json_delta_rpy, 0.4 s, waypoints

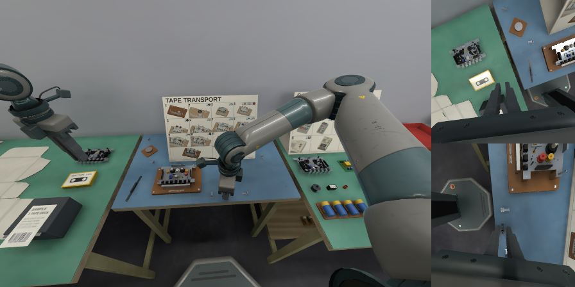R 397 -64 23, 0 0 -100, 97 -22 0, 17. L 497 447 170, 0 0 -100, -24 -97 0, 14. Base. Camera 137 -4 557, 71 -5 -70, -7 -100 0

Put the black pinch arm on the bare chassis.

{"right": {"position": {"x": -0.1, "y": 0.9, "z": -1.8}, "grip": 0.00}, "left": {"position": {"x": 0.0, "y": 0.2, "z": -0.1}}}
